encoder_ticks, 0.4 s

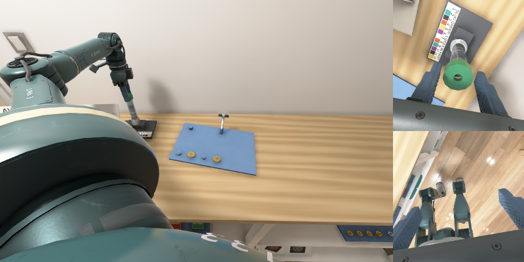R joints 135 46 -106 109 -55 97 -119, 372 -188 396, 0 0 -100, 0 -100 0, 110. L joints 14 90 -12 56 -90 92 113, 308 721 197, 1 -1 -100, 54 84 -1, 49. Torso joints 401. Base. Head 46 42. Camera 87 60 556, 52 54 -67, 72 -69 0
3589,2573,846,3293,1421,3153,695,110,2204,3076,1909,2686,1027,3089,3336,49,401,0,0,2048,2572,2525

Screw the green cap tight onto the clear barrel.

3589,2573,846,3293,1421,3153,695,110,2193,3091,1892,2694,1050,3072,3642,49,401,0,0,2048,2571,2526
